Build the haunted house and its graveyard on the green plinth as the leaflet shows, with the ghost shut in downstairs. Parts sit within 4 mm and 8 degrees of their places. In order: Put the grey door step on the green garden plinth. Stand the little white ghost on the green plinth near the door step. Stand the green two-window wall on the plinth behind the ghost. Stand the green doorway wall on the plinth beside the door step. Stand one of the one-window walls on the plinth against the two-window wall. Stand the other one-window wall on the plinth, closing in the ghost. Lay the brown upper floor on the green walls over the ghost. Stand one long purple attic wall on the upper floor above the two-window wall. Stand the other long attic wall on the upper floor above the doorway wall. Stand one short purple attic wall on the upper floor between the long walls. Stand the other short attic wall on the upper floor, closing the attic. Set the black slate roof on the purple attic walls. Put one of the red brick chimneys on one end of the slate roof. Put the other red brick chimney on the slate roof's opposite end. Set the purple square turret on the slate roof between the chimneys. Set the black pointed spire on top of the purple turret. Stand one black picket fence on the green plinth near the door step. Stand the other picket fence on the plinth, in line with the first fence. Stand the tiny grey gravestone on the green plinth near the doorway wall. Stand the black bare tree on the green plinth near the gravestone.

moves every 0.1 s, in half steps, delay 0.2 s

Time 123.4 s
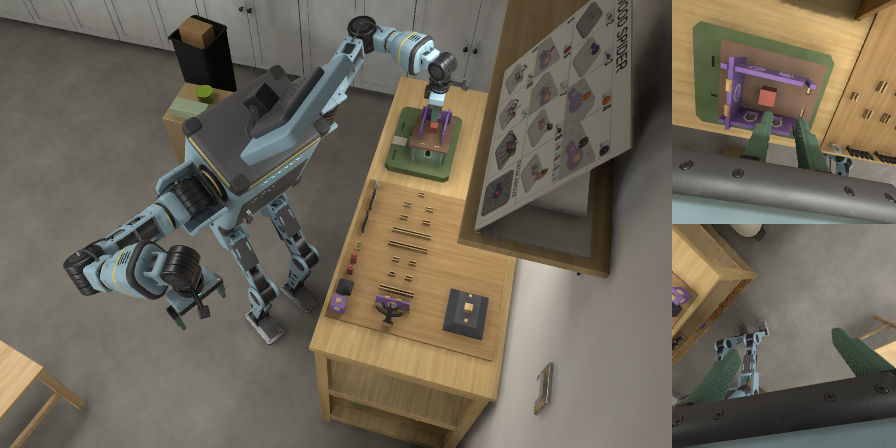C556 R414818404501600500428501431110e348798424 L582856602503600500471501404028e521807652

L471514399496500492503
L469516400496502492500
L468516399496502492500
L469514397496500492500
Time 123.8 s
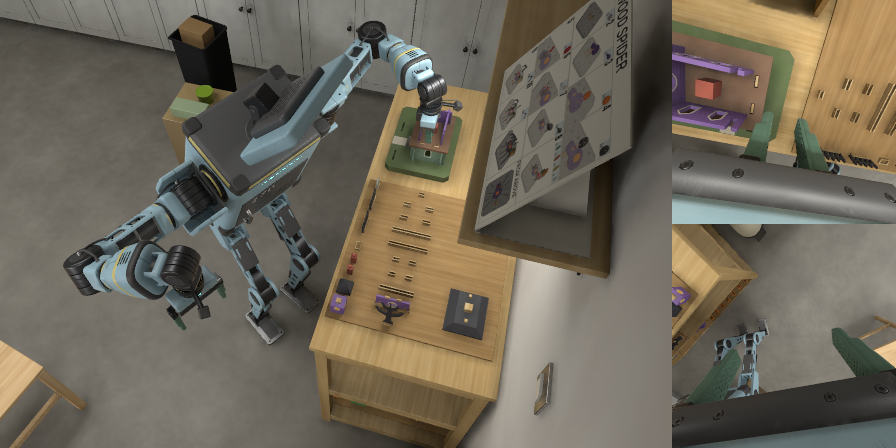C556 R414818404501600500428501431110e348798424 L576859580510599498472501404028e530809647

L471514399496500492500
L469516400496500492500
L469516400497500490500
L469514400497500490500
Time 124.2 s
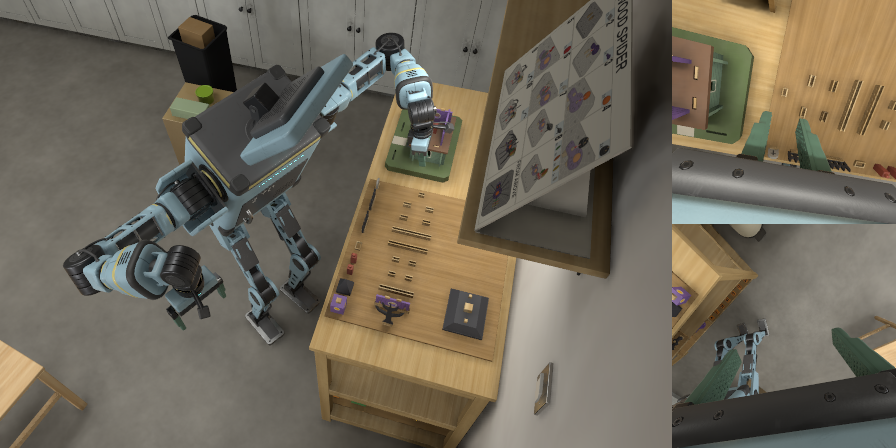C556 R414818404501600500428501431110e348798424 L570862558516599495471500404031e545814636

L471514399496500492500e561534398
L471514399496500492500
L471514399497500490500
L469514400497500490500
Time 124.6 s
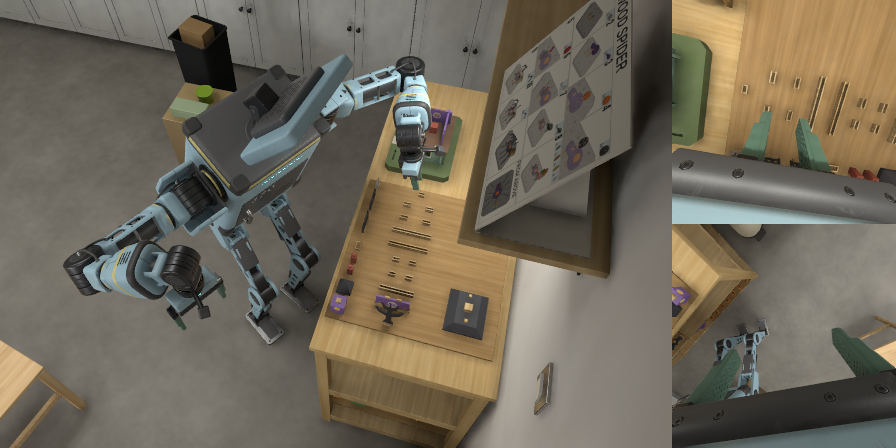C556 R414818404501600500428501431110e348798424 L563866535523597493472500404031e560822615

L471514399496500492500
L469514397496500492500e514522381
L469514400497500490500e504516384
L471514399497502490500e496506388
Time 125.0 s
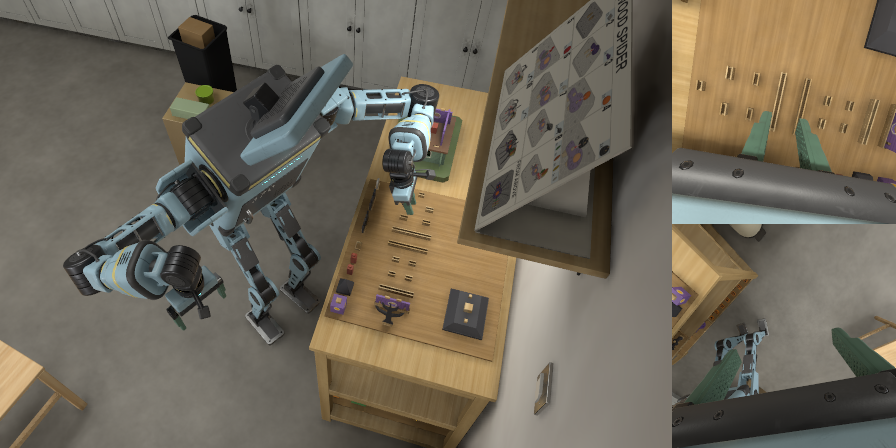C556 R414818404501600500428501431110e348798424 L557869513529595491472500404031e568829589

L471514399497502490500e491492391
L471514399496500492500e483494392
L471514399496500492500e475502397
L469514400496500489500e467506401
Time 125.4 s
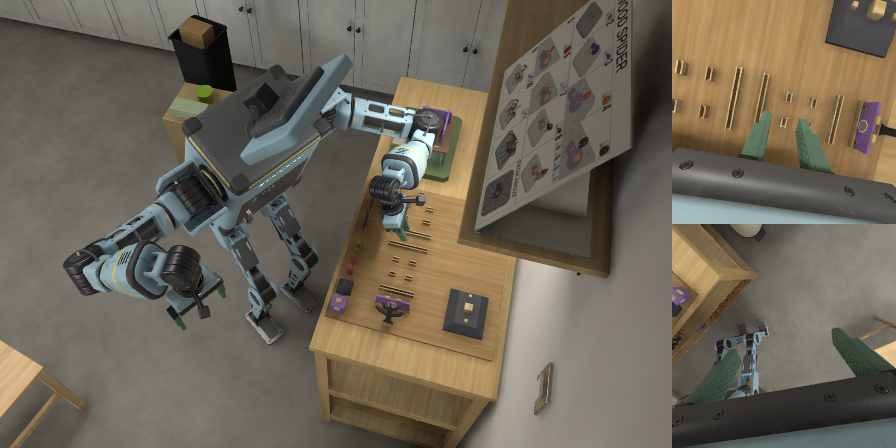C556 R414818404501600500428501431110e348798424 L550872491536593490471501404031e567830564

L469516400497500490500e459506405
L471520399498500493500e454508411
L472526404496502495500e452510420
L475530419e456512435
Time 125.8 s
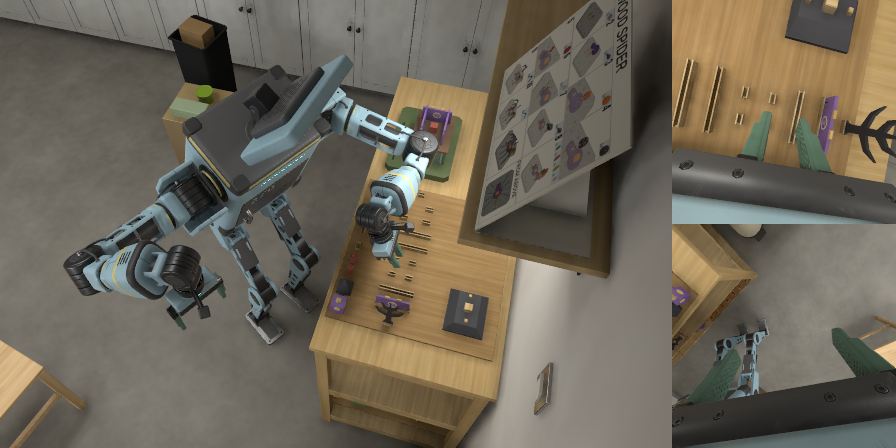C556 R414818404501600500428501431110e348798424 L544875469542590488472501404031e560831541

L482530440
L489532464498500499500
L496526485
L498514496
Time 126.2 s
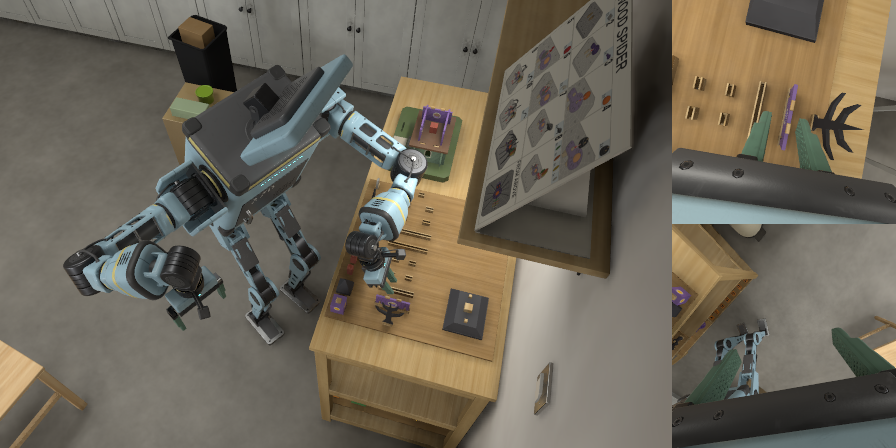C556 R414818404501600500428501431110e348798424 L538881451545589487472501404031e551833526

hold
hold
L502500501
hold
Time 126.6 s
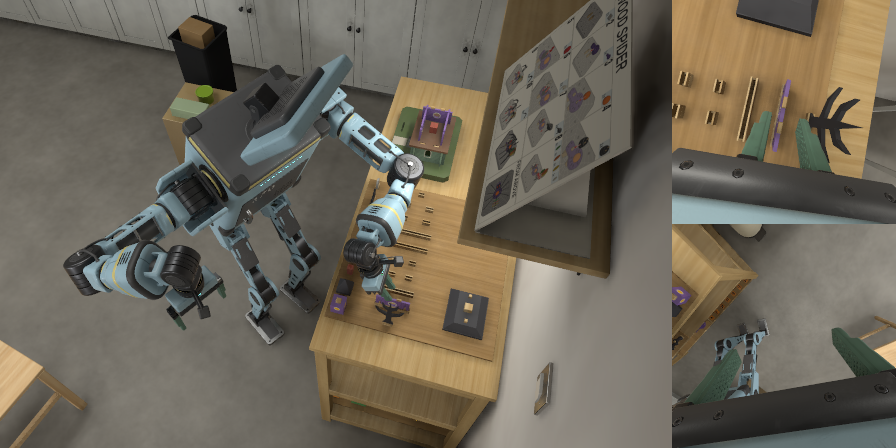C556 R414818404501600500428501431110e348798424 L538884449545588487472500404031e549835525

hold
L499512502
L496524502
L496538502
L497546500
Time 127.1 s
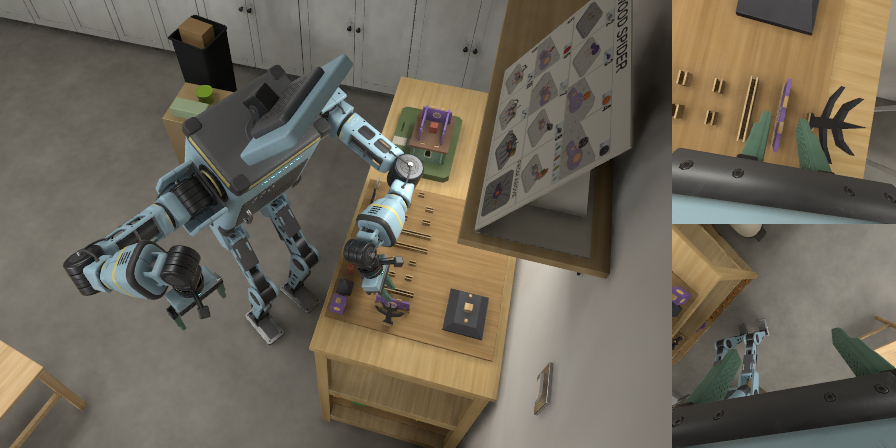C556 R414818404501600500428501431110e348798424 L538886449545588487472500404031e549836525

L497546500
L497536500e496512499
L500520500
hold
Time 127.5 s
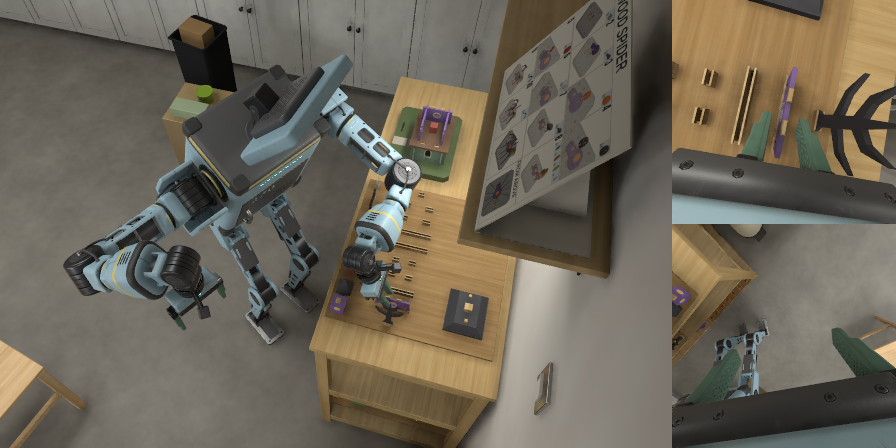C556 R414818404501600500428501431110e348798424 L537895449545588487472500404031e547841525

L500500500
L500500500500500500469
hold
L500500500
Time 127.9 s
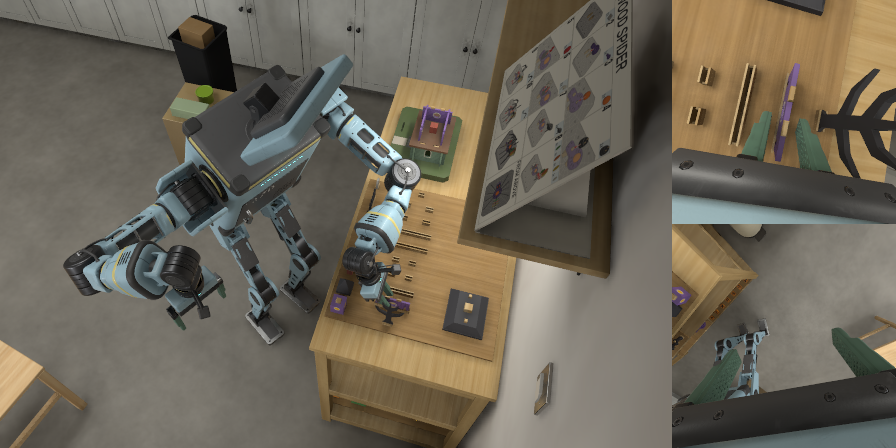C556 R414818404501600500428501431110e348798424 L537897449545588487472500404030e547841525

hold
hold
hold
L500488500
L500472500
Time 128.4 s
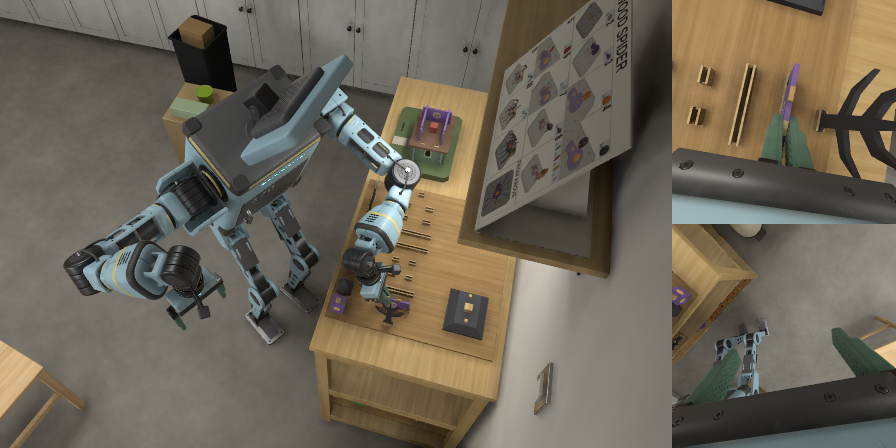C556 R414818404501600500428501431110e348798424 L537897449545588487472500404006e547841525

L503458502
L509450512
L520448530
L534450548e539472544
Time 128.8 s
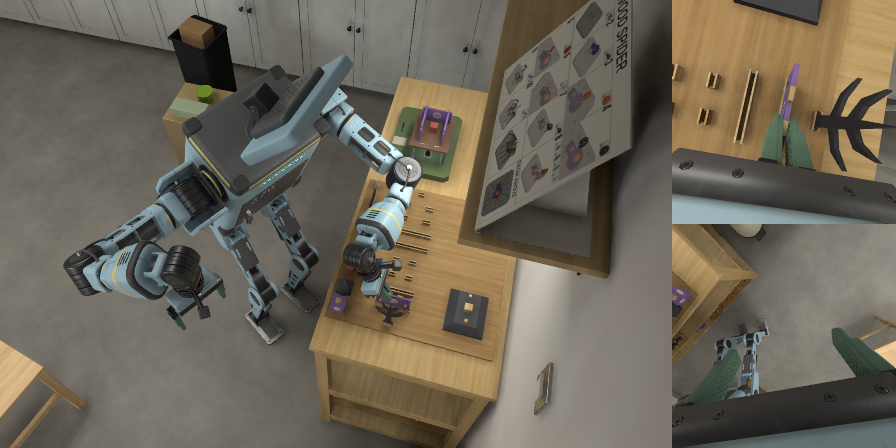C556 R414818404501600500428501431110e348798424 L537890450545588487472500404006e548839525

L548456566e548472563
L556462576e550476577
L558470583e548484586
L560472584e542484591
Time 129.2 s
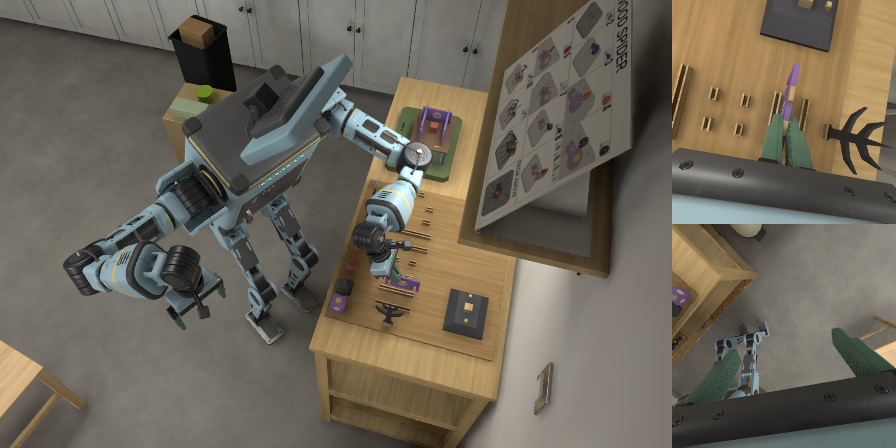C556 R414818404501600500428501431110e348798424 L546880461545588486472500404006e556833535

L560476584e535484593
L560476584e529482599
L560478584e522484601
L560476584e515482601
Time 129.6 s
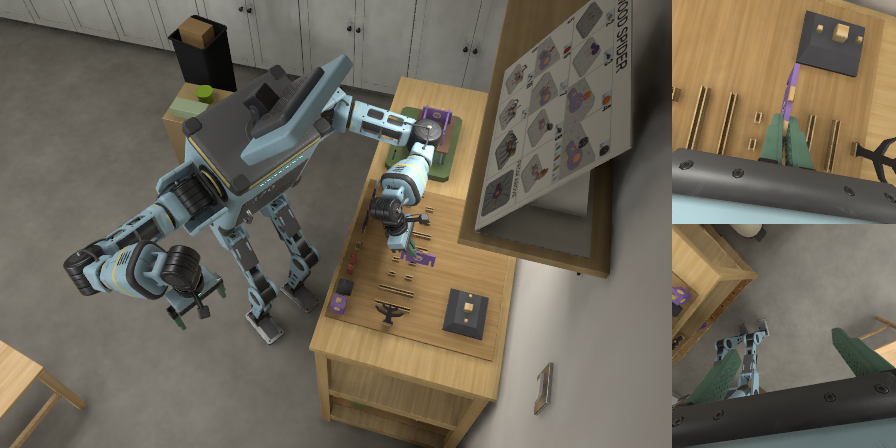C556 R414818404501600500428501431110e348798424 L558874480545588487472500404006e566830555

L557478587e508482603
L554476588e501482606
L550476590e494482605
L544476592e486482606
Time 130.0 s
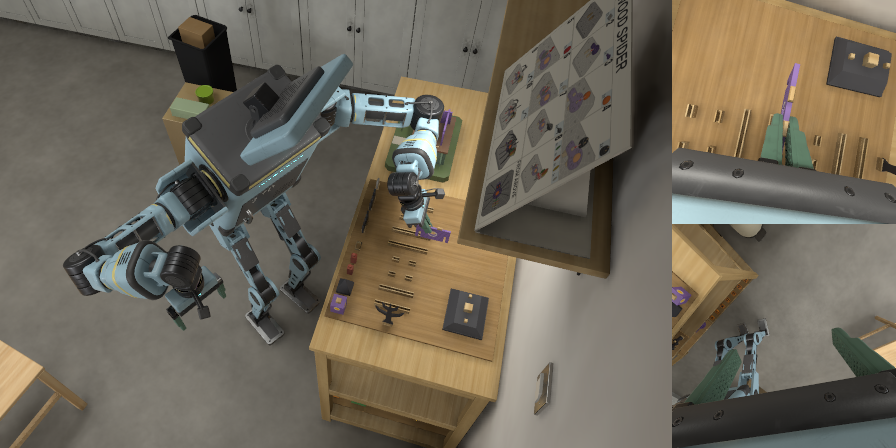C556 R414818404501600500428501431110e348798424 L571869499545588487472500404006e569826577

L537476595e478482611
L530476597
L522478601
L517474602
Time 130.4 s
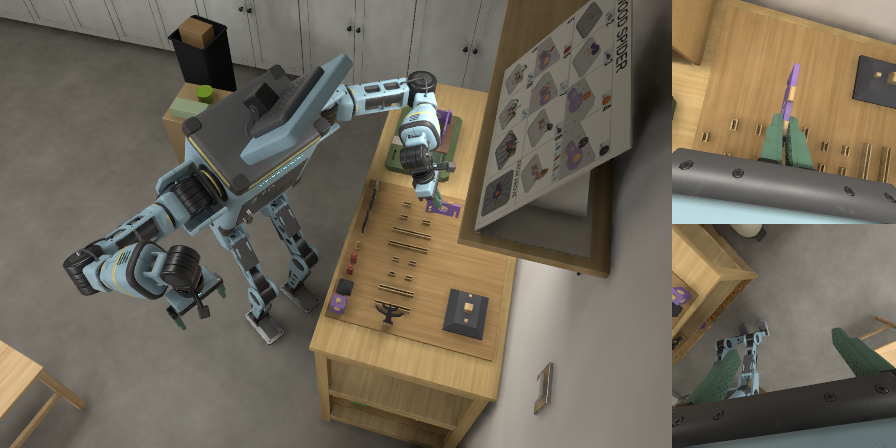C556 R414818404501600500428501431110e348798424 L580864519545588487472500404006e566822601

L509476602
L504476602
L498476603
L495476604e414488593
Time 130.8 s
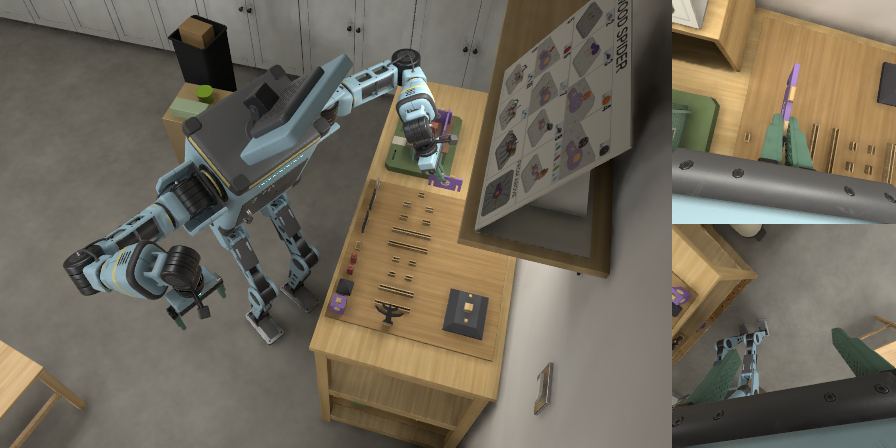C556 R414818404501600500428501431110e348798424 L583858542545588487472500404006e555818623

L494478602
L495478601500500500500
L495476604
L495478604501500498500e397502555
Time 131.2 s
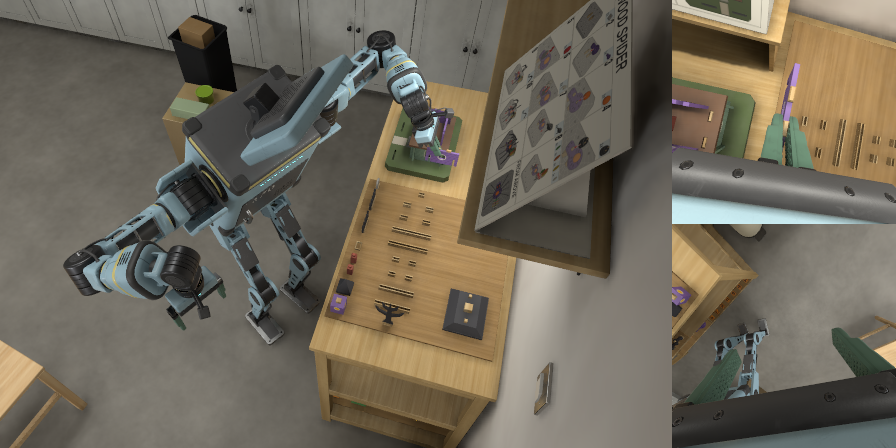C556 R414818404501600500428501431110e348799424 L582853565545588487472500404006e537815643

L497482602e399510545
L496488599e405510534
L497496585e419508525
L497504568e439508515
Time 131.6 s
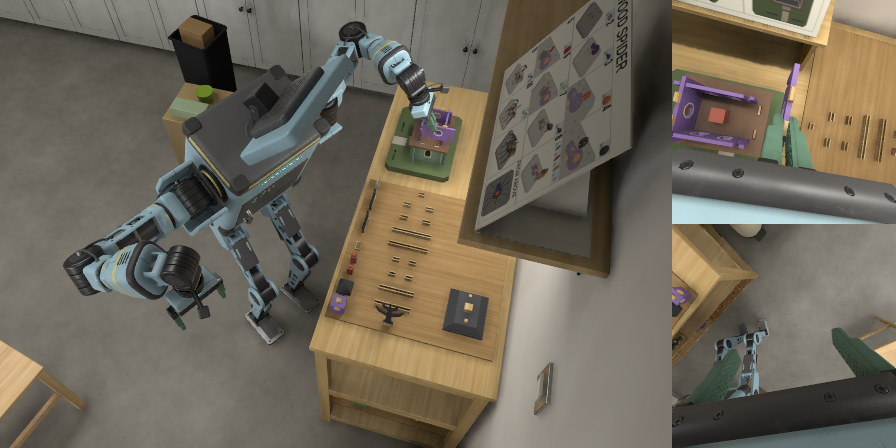C556 R414818404501600500428501431110e348798424 L581849587545588486471500404006e514815656

L498516543
L499522522
L501514508
hold
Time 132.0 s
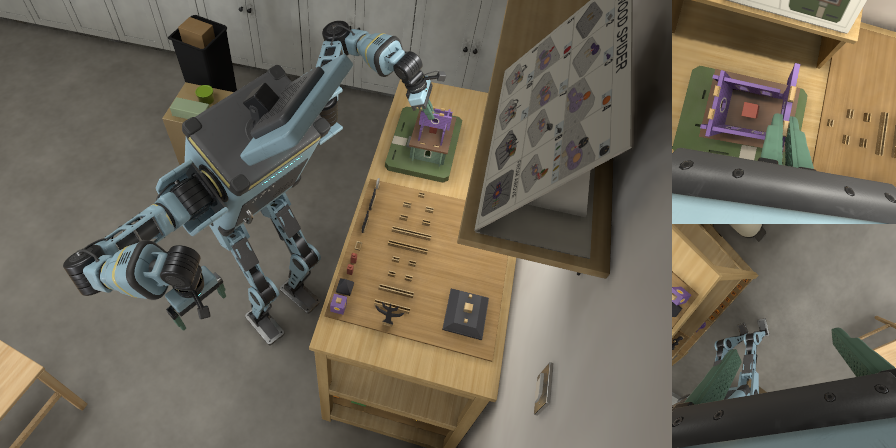C556 R414818404501600500428501431110e348799424 L580851600545588486471500404006e500817659

hold
hold
L496504502
L495512504
L496526502
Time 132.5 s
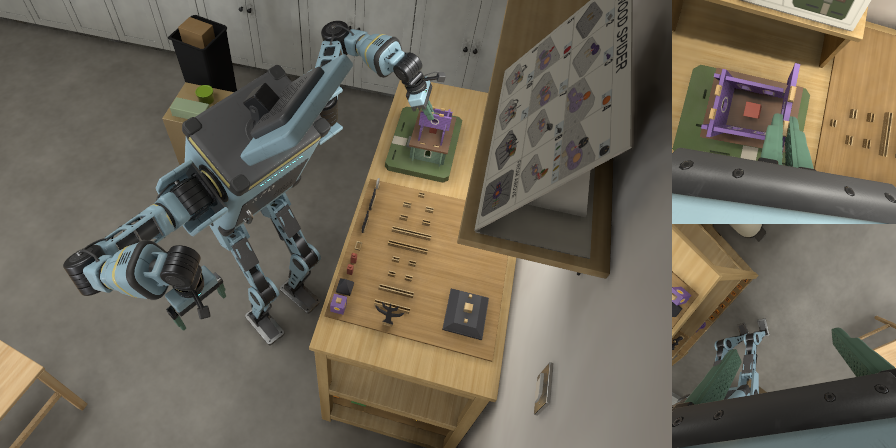C556 R414818404501600500428501431110e348798424 L580852601545588487471500404006e499817659

L499538502499500502500
L500536500
L500526500
L500518500e500508500
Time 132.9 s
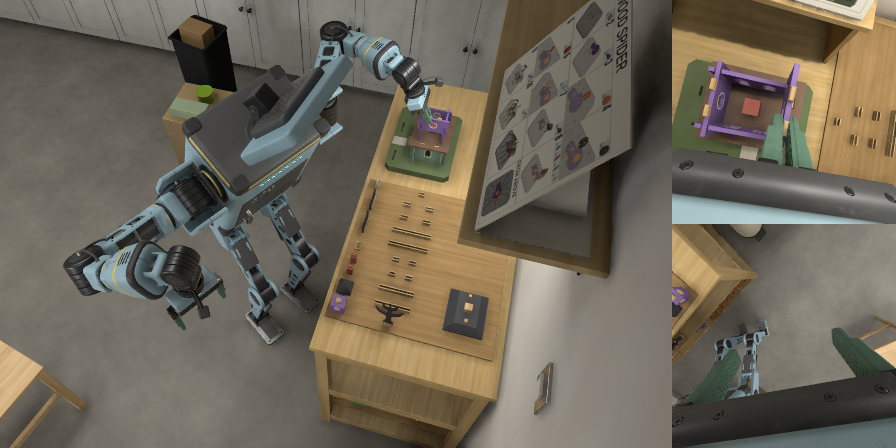C556 R414818404501600500428501431110e348798424 L579859601544589486471500404006e497817660

L500516500
L500514500
L500516500
L500522500
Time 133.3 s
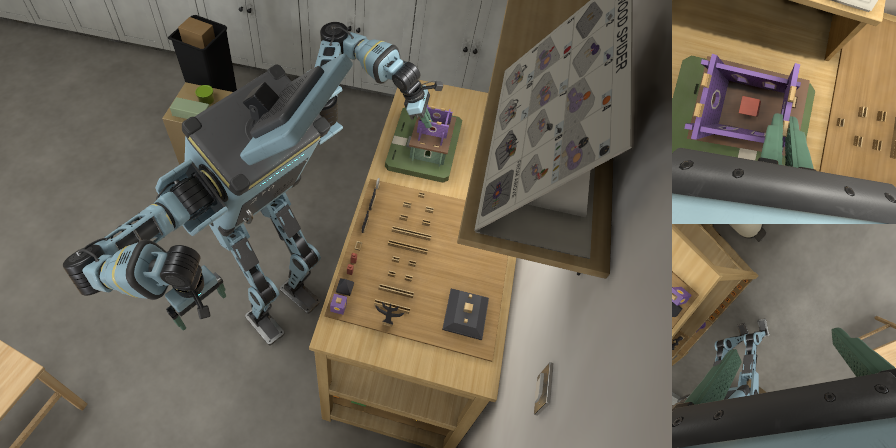C556 R414818404501600500428501431110e348798424 L579863601544589487471500404006e497818660

L500530500
L500526500
L500518500
L500512500
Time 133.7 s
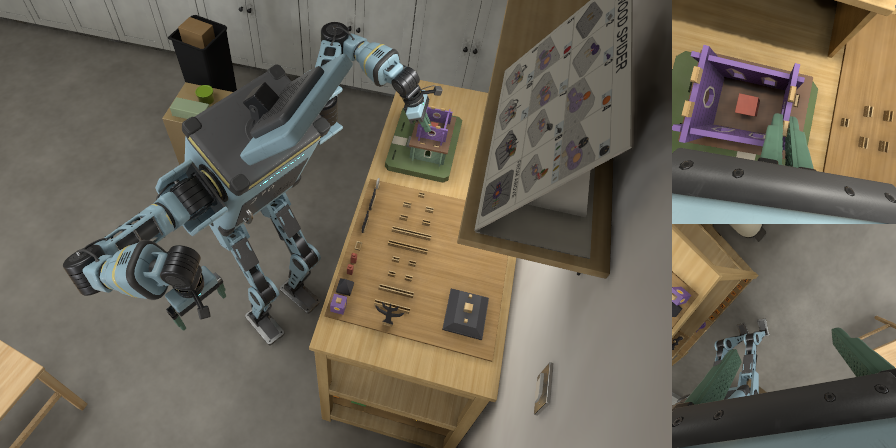C556 R414818404501600500428501431110e348798424 L579868601545589487471500404006e497818660

L500508500
hold
hold
L499504502
L499502502
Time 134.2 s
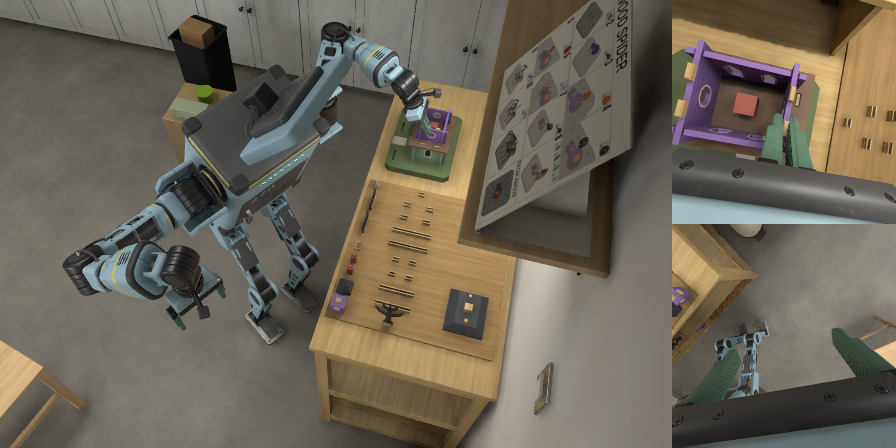C556 R414818404501600500428501431110e348798424 L579870601545588487471500404006e497818660

Le497508500
hold
hold
L500502500
L500502500500498500522
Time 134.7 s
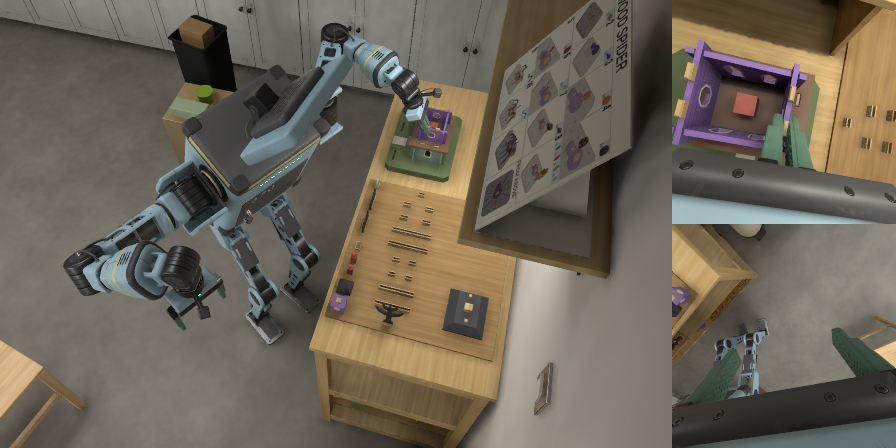C556 R414818404501600500428501431110e348798424 L579870601545588486471500404006e496819660

hold
L500502500500500500500
hold
L500498500
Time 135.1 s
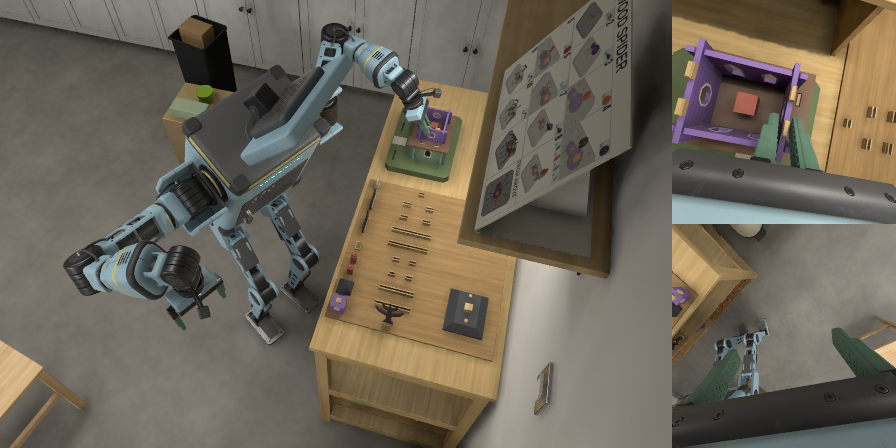C556 R414818404501600500428501431110e348798424 L579870601545588487472500404022e497819660

L500488500
L500474500
L500458500
L500450500e503496500
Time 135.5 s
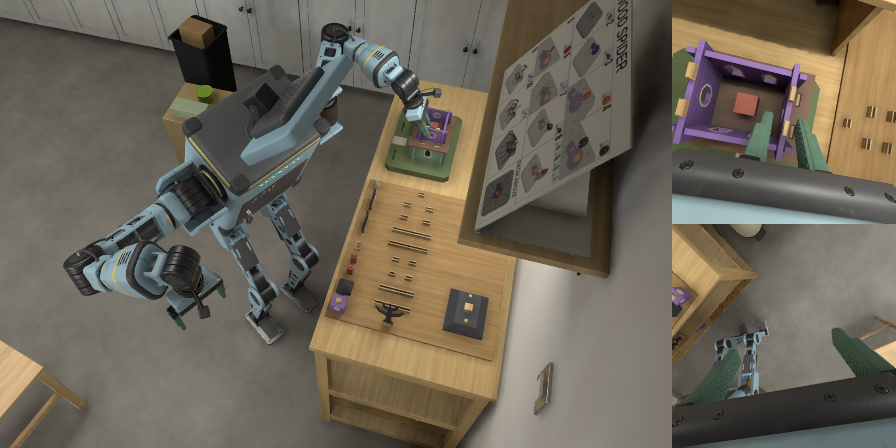C556 R414818404501600500428501431110e348798424 L579869601545588487472500404028e497819660

L504448495e511498498
L508454489e524494495
L516474475502500504500e547490490
L527494460502498507500e568490486
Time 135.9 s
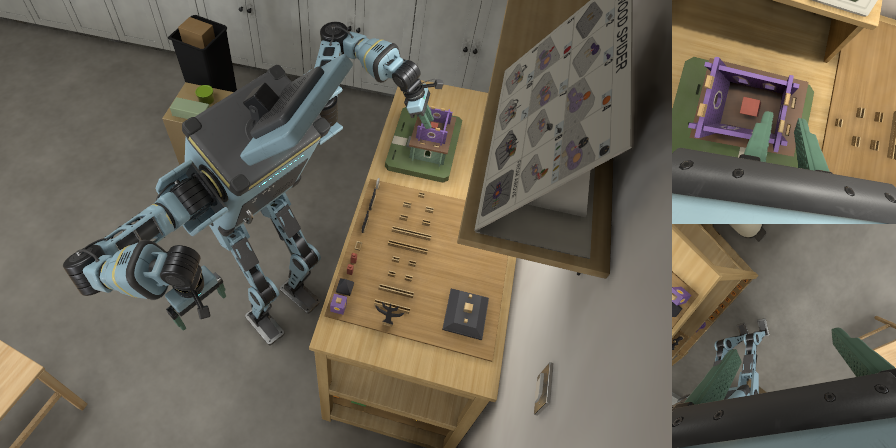C556 R414818404501600500428501431110e348798424 L579859601545588487472500404028e497818660

L536516445502494511500e591490475
L542532437502490514500e603492465
L544546431504490518500e614498450
L544552431503490520500
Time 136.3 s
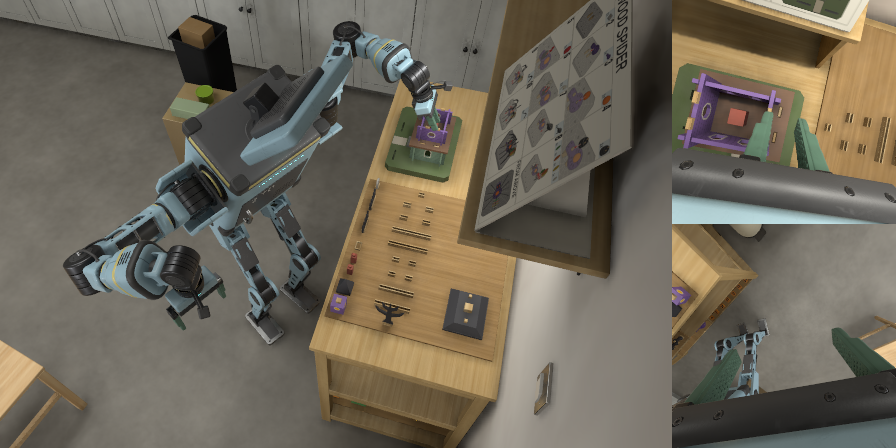C556 R414818404501600500428501431110e348798424 L585857593541591488474499403028e511816656

L537554440502492517500
L526552455503494512500
L516542472501496506500
L508532486499498502500
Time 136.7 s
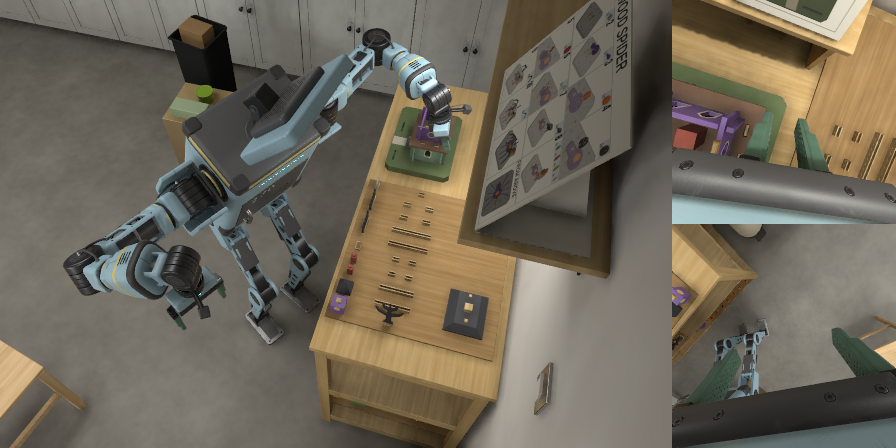C556 R414818404501600500428501431110e348798424 L594868578528596493481499402028e534815645

L502516497
hold
L500500500
hold
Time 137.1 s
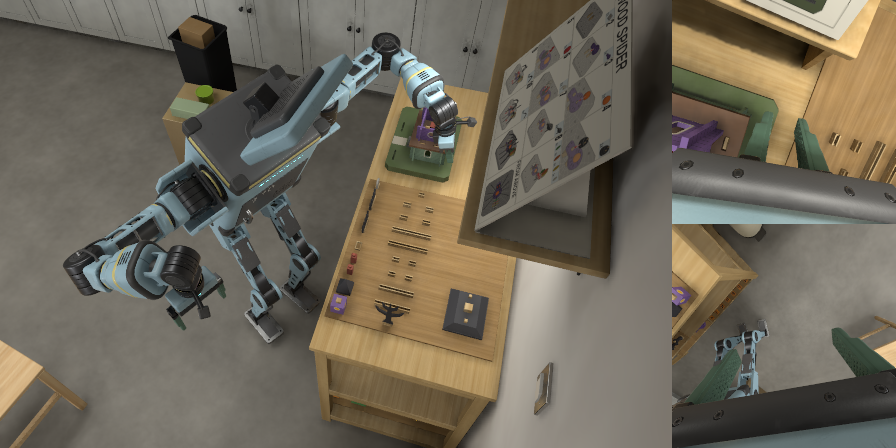C556 R414818404501600500428501431110e348798424 L596875574526597494483499401028e539816641

hold
B503497497
B507491492
B512484486
R498504493500500500500 B516478481
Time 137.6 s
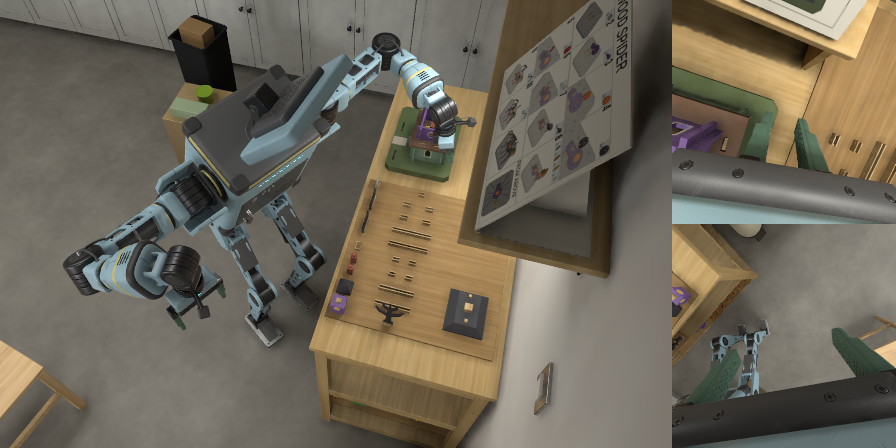C556 R414818404501600500427501431110e348798423 L597875574526596494483498402028e539816641

B520474477
B523470473
R501500498 B526467471
B527465469
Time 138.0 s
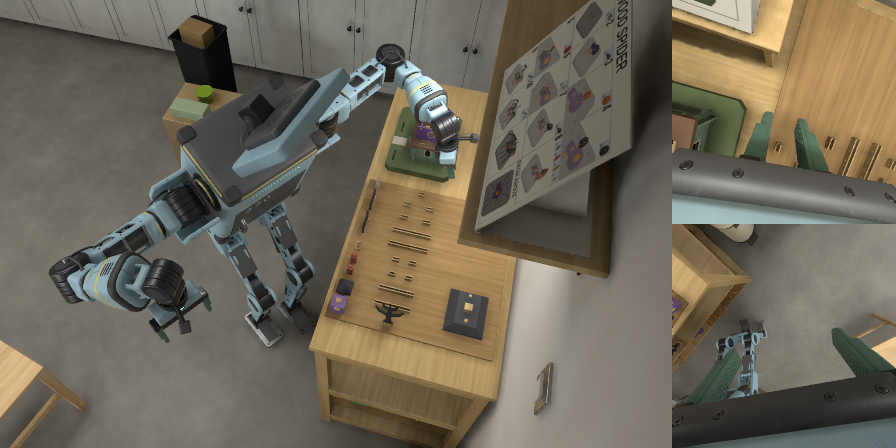C556 R404818394501600499424500435110e339798417 L596875553525596492477498403028e542816624

B527464469
B526465469
B524467471
B522471474
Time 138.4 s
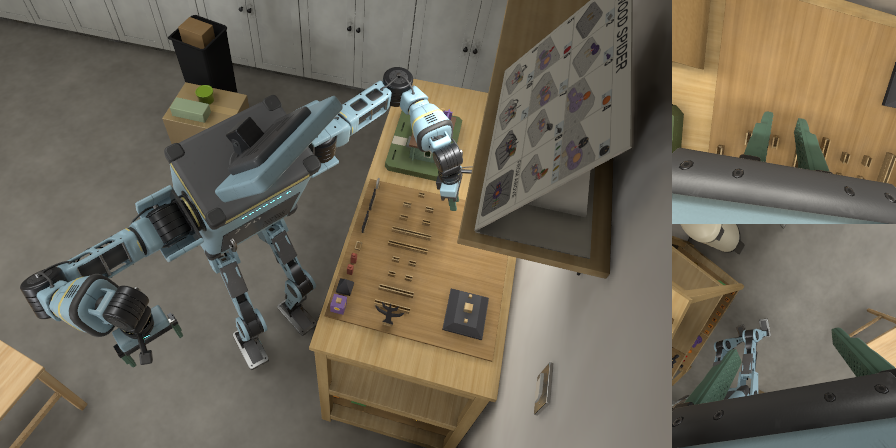C556 R388818378501600499418501443110e325798408 L593875519524596490468499405028e546816594

B519475478
B515480482
B511486487
B506492493
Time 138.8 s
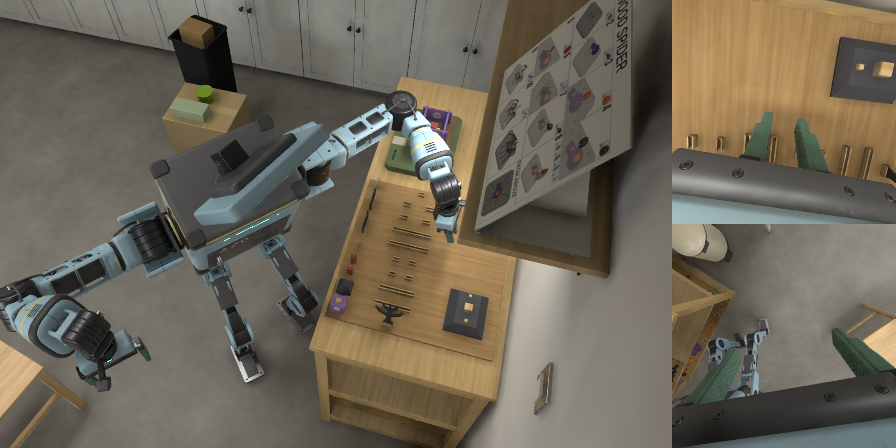C556 R371818366501600499414501449110e311798400 L587874490524596489461499408028e547816569

hold
hold
hold
hold
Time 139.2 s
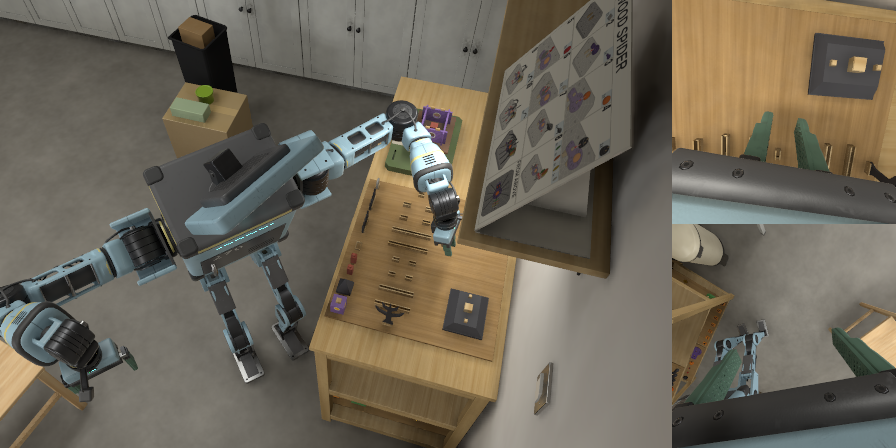C556 R366818362501600499413501452110e307798398 L585874481523596488459499409028e546816561

hold
hold
hold
hold
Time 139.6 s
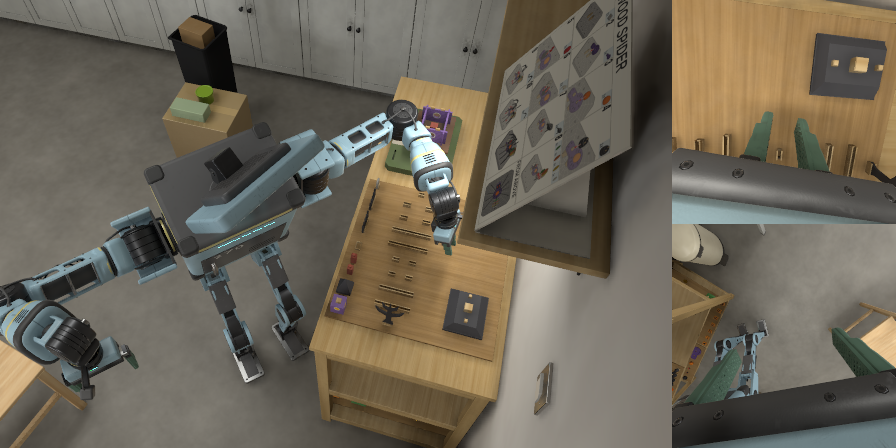C556 R366818363501600499413501452110e307798399 L585875482523596488459498409028e546816561

L505504486500500500518
L509506472500498503500
L515510454504496508500
L519516437506494512500
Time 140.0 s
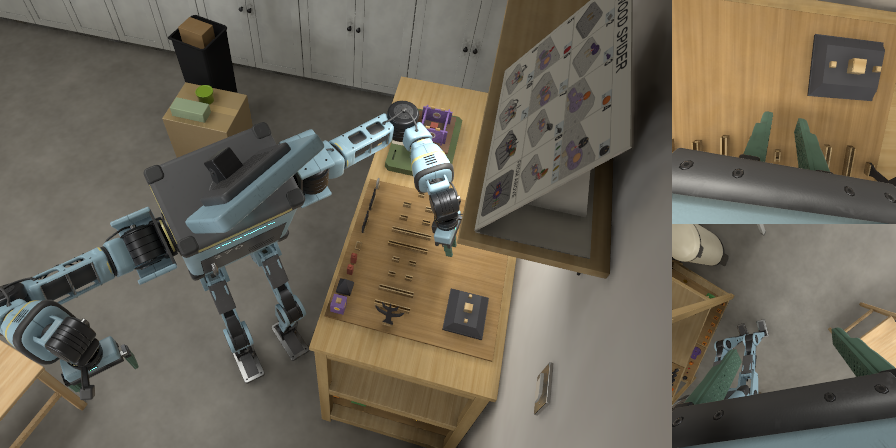C556 R366818363501600499413501452110e307798399 L586875480523596488459498409035e547816560

L524520421508490516500
L528522411508488519500
L528526409508490519500
L526530412508490516500
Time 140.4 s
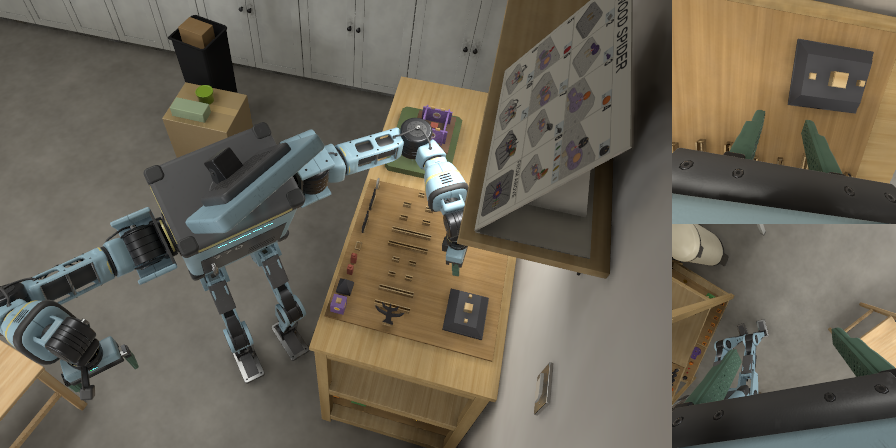C556 R366818363501600499413500452110e307798399 L590878465513599493465499406046e556818545

L523534425508492513500e515514396
L520536440504494511500
L513532462
L505528484500498500500
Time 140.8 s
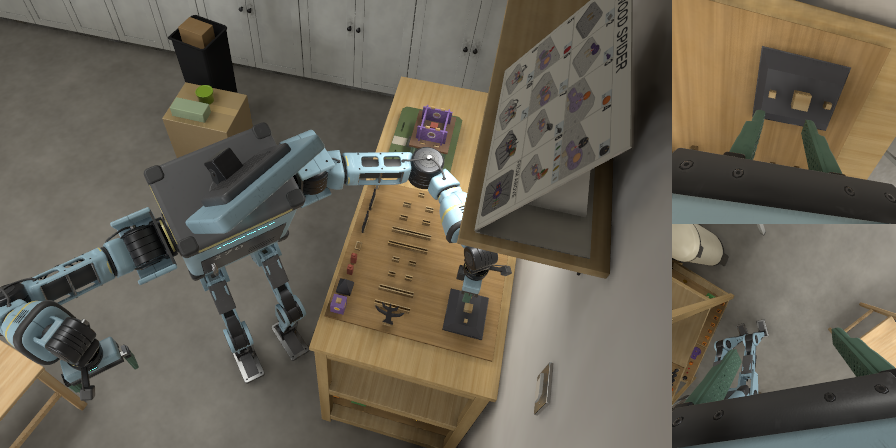C556 R366818363501600499413500452110e307798399 L596885447501600500471500404046e562823520

L504516495
hold
hold
hold
